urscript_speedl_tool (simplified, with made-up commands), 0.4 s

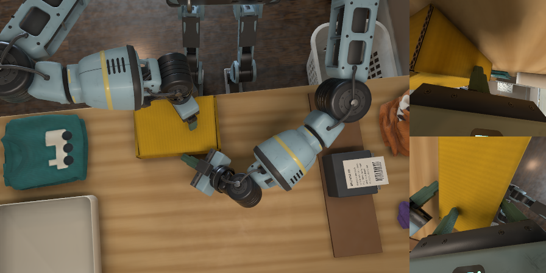R -58 834 196, 2 99 -14, -54 13 83, 94. L -49 884 70, -71 57 41, -51 0 -86, 0. Base. Camera 942, 0 99 15, 100 0 0

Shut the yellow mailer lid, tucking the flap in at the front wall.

right: speedl(in_tool([-0.012, 0.056, 0.031, -0.16, -0.09, -0.19]), a=5)
right: rq_move(0)
left: speedl(in_tool([0.000, 0.000, 0.000, 0.00, 0.00, 0.00]), a=5)
left: rq_move(255)
set_base([0.000, 0.000, 0.000])
